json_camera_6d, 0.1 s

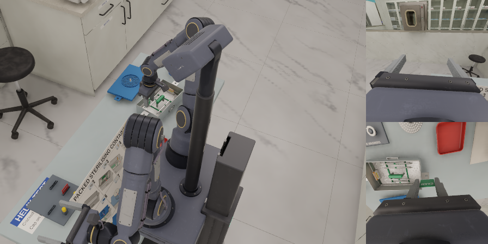R -161 -98 1708, -9 63 77, -49 64 -59, 39. L -376 287 1041, -97 -19 18, 26 -66 71, 110. Base. Camera 1421, 6 -64 -76
{"right": {"position": [-0.161, -0.098, 1.708], "rotation": [0.866, 0.433, -0.251, -0.492, 0.641, -0.590], "gripper": 0.039}, "left": {"position": [-0.376, 0.287, 1.041], "rotation": [0.021, -0.727, -0.687, 0.261, -0.659, 0.705], "gripper": 0.110}, "base": [0.000, 0.000, 0.000]}

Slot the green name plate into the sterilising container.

{"right": {"position": [-0.118, -0.115, 1.737], "rotation": [0.858, 0.442, -0.263, -0.506, 0.637, -0.581], "gripper": 0.036}, "left": {"position": [-0.376, 0.287, 1.041], "rotation": [0.022, -0.726, -0.687, 0.260, -0.659, 0.705], "gripper": 0.110}, "base": [0.000, 0.000, 0.000]}
